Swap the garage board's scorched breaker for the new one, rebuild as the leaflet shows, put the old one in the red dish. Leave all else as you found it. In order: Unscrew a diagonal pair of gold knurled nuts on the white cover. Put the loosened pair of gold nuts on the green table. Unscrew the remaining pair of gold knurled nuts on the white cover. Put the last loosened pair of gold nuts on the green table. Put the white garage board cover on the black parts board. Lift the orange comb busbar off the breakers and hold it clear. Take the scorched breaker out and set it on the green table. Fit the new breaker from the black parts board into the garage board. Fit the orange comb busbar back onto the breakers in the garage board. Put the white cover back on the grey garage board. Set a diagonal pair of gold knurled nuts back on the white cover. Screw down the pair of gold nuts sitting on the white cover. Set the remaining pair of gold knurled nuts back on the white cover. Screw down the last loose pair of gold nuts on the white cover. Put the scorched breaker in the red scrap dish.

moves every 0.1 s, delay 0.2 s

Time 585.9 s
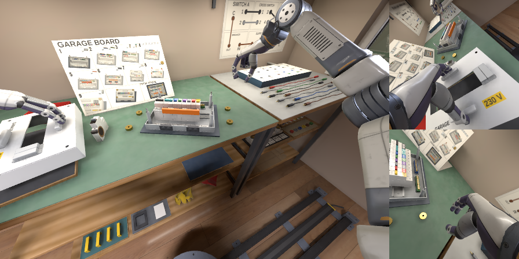C541 R549547393500600500430500571037t515521624i524573625m507573625r490540566l479539560e596532308 L384554321502600501417502445096t516523617i521385619m504385620r487385617l472393601e357548242 E498541

L513471506500497500500
L524484510500494500500
L534492515500491500500e503492510
L544497520500489500500e504490512
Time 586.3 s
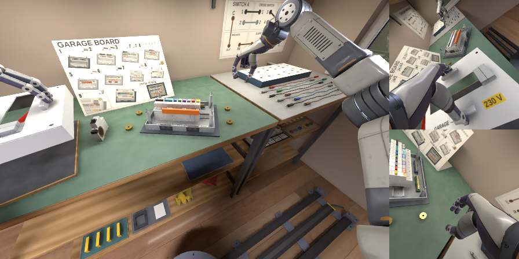C541 R549547393500600500430500571037t515521624i524573625m507573625r490540566l479539560e596532308 L386540322502600501418502443096t515523617i521385619m504385621r488385617l472393601e358544248 E498541

L550499523500487500500
L554500524500487500500t498480506i500516505
L553501524500487500500
L553500524501487500500
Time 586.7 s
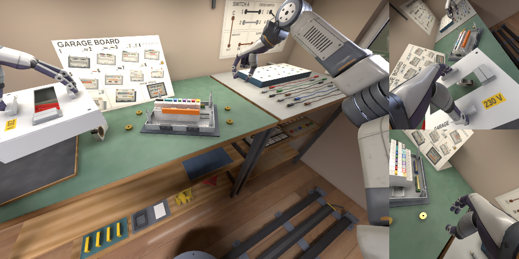C541 R549547393500600500430500571037t515521624i524573625m507573625r490540566l479539560e595532308 L406538331502600501429502430096t515523617i521386619m504385621r488385617l472393601e361538257 E498541

L552500523501486500500
L553500523500486500500e519479531
L553500524500487499500
L553499524501487499500
